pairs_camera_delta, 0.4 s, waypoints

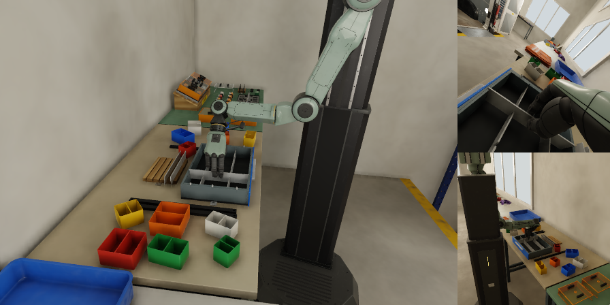R -41 82 1182, -4 93 37, -14 37 -92, 0, tips 19 48 148, 30 64 150, 8 65 149, -14 52 67. Base. Camera 653, 4 -90 -43

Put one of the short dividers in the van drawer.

position x=+0 y=+15 z=+7 rotation rx=-0.9 ry=-0.1 rz=+0.1 thumb thumb_x=+2 thumb_y=+14 thumb_z=-5 index index_x=-2 index_y=-7 index_z=-3 middle middle_x=+0 middle_y=-7 middle_z=-4 ring ring_x=+0 ring_y=+0 ring_z=+0 | base forward=+0 left=+0 turn_left=+0.0
